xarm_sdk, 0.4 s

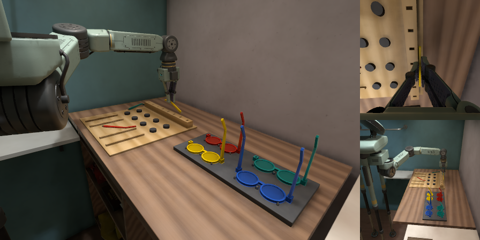R 770 261 890, 6 0 -100, 99 -9 6, 4. Base. Camera 207 -403 1135, 64 67 -37, 73 -68 3
arm.set_servo_cartesian([769.9, 261.5, 890.3, 176.5, -0.5, 85.1])
arm.set_gripper_position(31)
base.move(0.0, 0.0, 0.0)

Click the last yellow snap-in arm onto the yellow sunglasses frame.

arm.set_servo_cartesian([766.4, 259.7, 904.2, 166.7, -3.9, 71.3])
arm.set_gripper_position(0)
